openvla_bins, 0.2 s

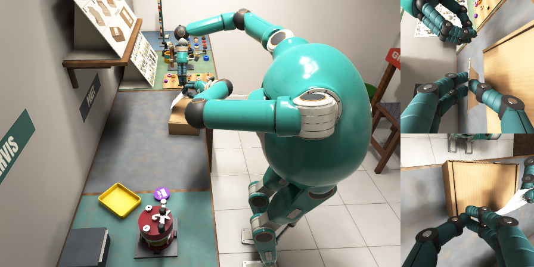R -84 -251 1397, 3 98 21, -7 21 -97, 0, tips 0 -4 145, 12 6 146, -12 5 146. L -63 -193 1292, -68 -5 73, 48 73 49, 0, tips 0 10 145, 12 -5 147, -12 -3 146. Base. Camera 838, 0 -77 -63

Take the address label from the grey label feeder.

128 128 128 128 128 128 0 128 128 128 128 128 128 128 128 128 129 124 134 134 129 126 0 128 128 128 128 128 128 128 128 128 128 128 128
